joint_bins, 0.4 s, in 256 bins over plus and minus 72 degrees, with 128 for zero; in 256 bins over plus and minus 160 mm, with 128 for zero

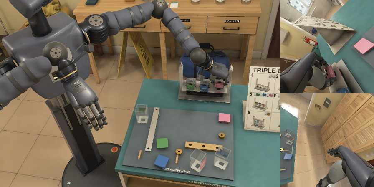R joints 112 30 -79 112 -101 97 -100, 483 -58 445, 0 0 -100, 100 0 0, 96, tips 15 -12 123, 21 106 124, 4 106 125, -13 107 122, -28 104 102. L joints 70 83 -95 91 42 -55 66, 471 617 109, -14 20 -97, -79 -61 -1, 21, tips 15 -22 124, 16 -71 126, 6 -45 63, -10 -43 56, -22 -42 51. Torso joints 835. Base. Camera 1115 -274 1123, -60 39 -70, 63 77 -12

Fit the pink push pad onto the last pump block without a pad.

128 128 128 128 128 128 128 255 128 128 128 128 128 128 128 128 128 128 128 128 128 128 128 127 127 128 127 127 130 129 17 129 127 127 128 129 127 128 128 128 128 128 128 128 128 128 128 128 128 128
